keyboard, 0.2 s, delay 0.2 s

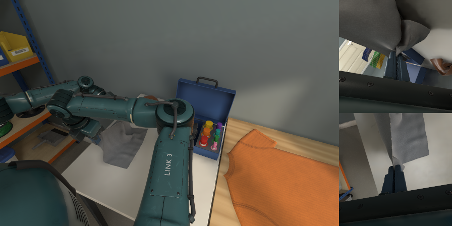R -248 476 402, 10 97 24, 93 0 -36, 2. L -185 494 563, 78 53 -32, 13 36 92, 2. Base. Camera 605, 3 64 77, 100 -5 0

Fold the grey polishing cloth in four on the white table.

R> d7 f4 j2 x2 L> d1 f3 w1 i1 j2 x2
